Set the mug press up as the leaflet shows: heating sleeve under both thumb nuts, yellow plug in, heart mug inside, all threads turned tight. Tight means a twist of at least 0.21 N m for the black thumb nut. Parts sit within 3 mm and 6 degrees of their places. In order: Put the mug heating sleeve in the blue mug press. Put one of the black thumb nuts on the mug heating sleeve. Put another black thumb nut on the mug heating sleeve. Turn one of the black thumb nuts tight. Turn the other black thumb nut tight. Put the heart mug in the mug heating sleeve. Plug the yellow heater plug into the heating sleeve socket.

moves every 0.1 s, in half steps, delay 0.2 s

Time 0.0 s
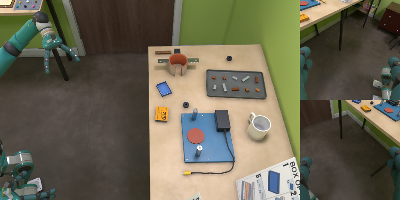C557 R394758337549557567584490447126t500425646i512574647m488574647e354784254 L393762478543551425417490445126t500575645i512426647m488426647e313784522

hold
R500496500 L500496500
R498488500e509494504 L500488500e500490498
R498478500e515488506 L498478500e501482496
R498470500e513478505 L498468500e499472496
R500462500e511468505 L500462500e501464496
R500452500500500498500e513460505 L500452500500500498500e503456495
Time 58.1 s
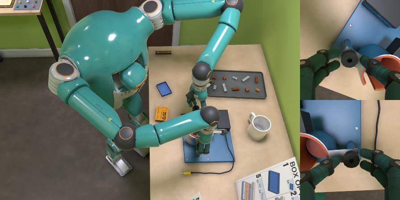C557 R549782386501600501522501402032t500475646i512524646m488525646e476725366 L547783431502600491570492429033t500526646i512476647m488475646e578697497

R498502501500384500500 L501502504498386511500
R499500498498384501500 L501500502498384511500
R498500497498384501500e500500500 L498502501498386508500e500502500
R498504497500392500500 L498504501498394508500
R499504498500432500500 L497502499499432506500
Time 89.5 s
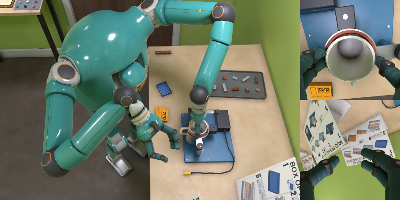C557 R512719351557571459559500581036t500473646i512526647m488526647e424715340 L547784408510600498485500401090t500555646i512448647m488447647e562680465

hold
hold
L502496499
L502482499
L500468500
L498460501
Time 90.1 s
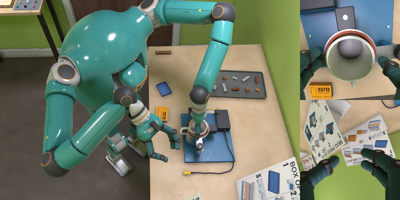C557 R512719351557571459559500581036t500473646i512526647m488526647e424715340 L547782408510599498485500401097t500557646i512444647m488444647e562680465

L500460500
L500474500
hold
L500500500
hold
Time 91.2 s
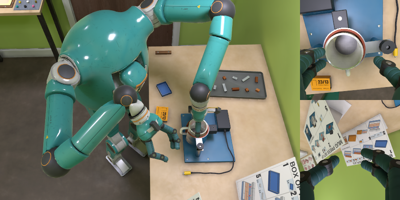C557 R512719351557571459559500581036t500473646i512526647m488526647e424715340 L545775402510600498486500401075t500546646i512454647m488454647e559679462

L482504440499494503500t500495500i500512500m500512500
L482502440499492503500t500492500i500511500m500511500
L481502438499494503500t500489500i500505500m500505500
L481502438499494503500t500488500i500505500m500505500
L482504440499494503500t500497499i500504499
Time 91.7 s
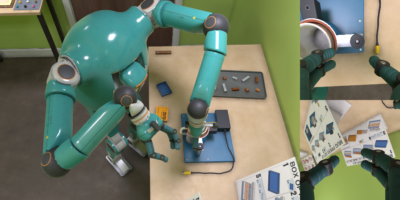C557 R512719351557571459559500581036t500473646i512526647m488526647e424715340 L540776385507600499492500400051t500539646i512471647m488471647e552686450

L482504440499494503500t500489497i500512497m500512497
L482508443499494503500t500497500i500502500m500502500
L485532455499492503500t500488498i500506499m500507499
L492558469499490503500t500501501i500495501m500495501
L495586482499490503500
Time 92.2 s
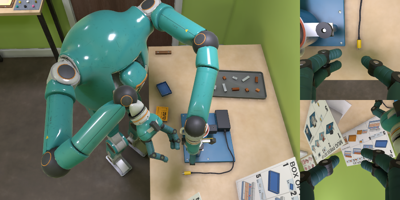C557 R511719351557571459559500581036t500473646i512526647m488526647e424715340 L535777369504600500498500400031t500527645i512478646m488478646e543696439

L498602489499490506500i500495501
L498592494499492503500
L499564496498496501500
L499532496
L500512500
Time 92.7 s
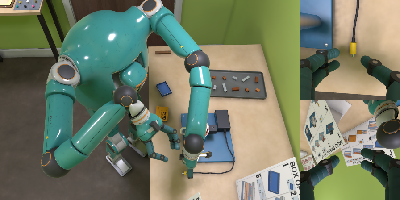C557 R512719351557571459559500581036t500473646i512526647m488526647e424715340 L534800365500600500506500400035t500527645i512474646m488474646e538714434

hold
hold
L509512496500498500500t500497500i500504500m500504500
L517526494i500503500m500502500
L511534495t500487496i500510497m500510497
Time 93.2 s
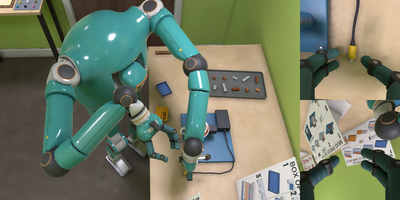C557 R512719351557571459559500581036t500473646i512526647m488526647e424715340 L534803365500600500506500400036t500527645i512474647m488474646e538716434

L506530498t500498500i500502500m500502500
L502518499t500490497i500508498m500508498
Lt500504502i500497501m500497501
hold
Li500494502m500496502
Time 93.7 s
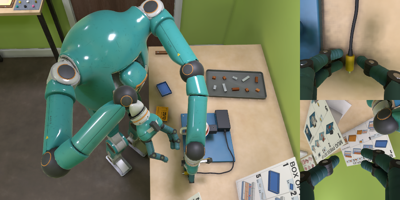C557 R511719351557571459559500581036t500473646i512526647m488526647e424715340 L537809364500600500507500400018t500517643i512482645m488482645e536722433

Lt500499502i500501502m500502502
Li500503501m500503501
Lt500496500i500504500m500504500
Lt500494500i500506500m500506500
Li500505500m500505500
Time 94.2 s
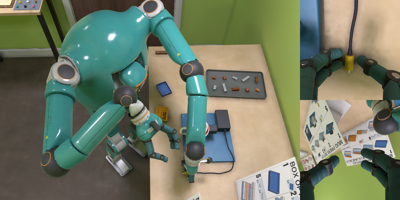C557 R511719351557571459559500581036t500473646i512526647m488526647e424715340 L537809364500600500507500400021t500519646i512481647m488481647e536722433

Lt500495500i500505500m500505500
Lt500495500i500505500m500505500
Lt500499500i500506500m500503500
Lt500494497i500504498m500504498
Lt500482491i500512494m500513494
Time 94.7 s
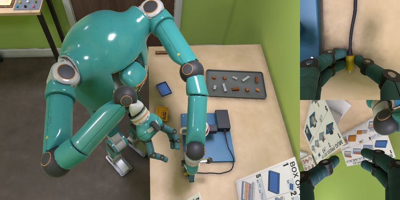C557 R511719351557571459559500581036t500473646i512526647m488526647e424715340 L537809364500600499507499400011t500515646i512487647m488486647e536722433

Lt500472485i500520490m500520490
Lt500471483i500521489m500522489
L499502503i500521489
L499490503t500473484
L500474500
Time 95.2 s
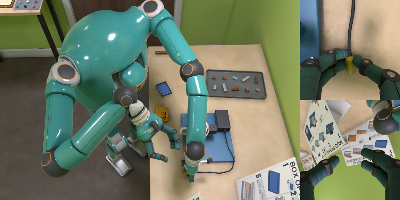C557 R511719351557571459559500581036t500473646i512526647m488526647e424715340 L537809364500600500507500400006t500512644i512489646m488488646e536722433

L502444499494512499500e522442507
L499422503489526498500t500478488i500517492m500518492
L503404505481540496500t500479490i500516493m500517493
L503396508473550496500
L504388509465552494500t500477487i500518491m500519491
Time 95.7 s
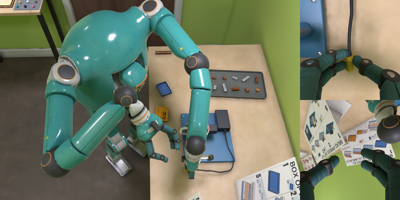C557 R511719351557571459559500581036t500473646i512526647m488526647e424715340 L537796364501600494494494400006t500512644i512489646m488488646e544705438

L505388511461550495500t500474485i500521490m500521490
L509404521461548495500t500473484i500522489m500523489
L517428537461548495500
L528458558457546497500
L538482573456544498500
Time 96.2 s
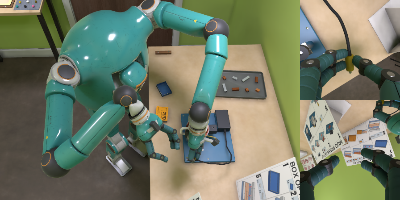C557 R511719351557571459559500581036t500473646i512526647m488526647e424715340 L538768368497592461450464421006t500512644i512489646m488488646e561685460

L539494577454536499500e563522633
L533494569457528500500e546524621
L518496543474516500500
hold
hold
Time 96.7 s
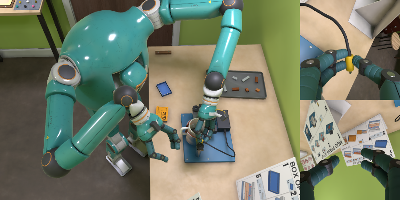C557 R512719351557571459559500581036t500473646i512526647m488526647e425715339 L547763385481570431428442461006t500511644i512489646m488488646e575689491

hold
hold
hold
L500502500499502498500
L505504497497504495500
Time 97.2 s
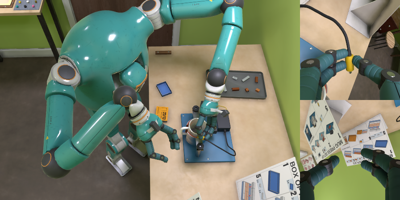C557 R512719351557571459559500581036t500473646i512526647m488526647e425715340 L547762385480569430428442462006t500511644i512489646m488488646e575689491

L513506491491508489500
L523510487485512484500e508528505
L524512489482514483500e512538514
L523510495482512483500e513544520
L521508499483512485500e514552525
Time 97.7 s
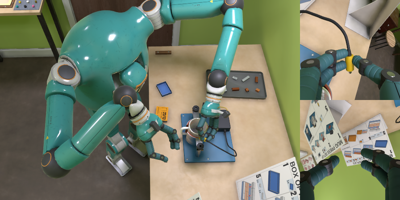C557 R511719351557571459559500581036t500473646i512526647m488526647e424715340 L551764383481565426421446472006t500511644i512489646m488488646e577694492

L522510500480512484500e514558532
L528510506474514481500e512562540
L530516514467518476500e508562545
L532518520465518475500e504548543
L529518526462518475500
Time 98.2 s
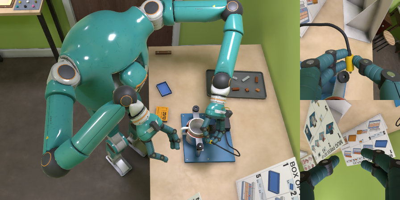C557 R512719351557571459559500581036t500473646i512526647m488526647e424715340 L557767384481552417410456493006t500511644i512489646m488488646e580709501

L525522534461516477500
L520522542461516477500
L517522548464516481500
L513524553465514482500
L507524555467512486500
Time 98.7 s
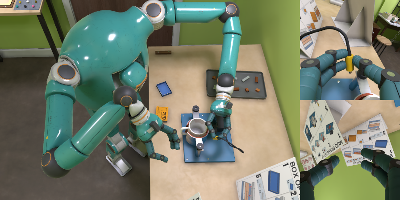C557 R512719351557571459559500581036t500473646i512526647m488526647e424715340 L564771392476526406404480519006t500511644i512489646m488488646e580717511

L506520553471510488500
L503516548477508491500
L500514540483506492500e494528523
L498512530488504496500
L498508518492504498500
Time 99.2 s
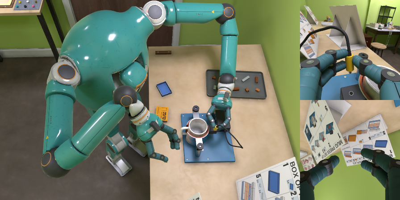C557 R512719351557571459559500581036t500473646i512526647m488526647e424715340 L565776406468504405405498531006t500511644i512489646m488488646e578726519

hold
hold
L500500500
hold
hold
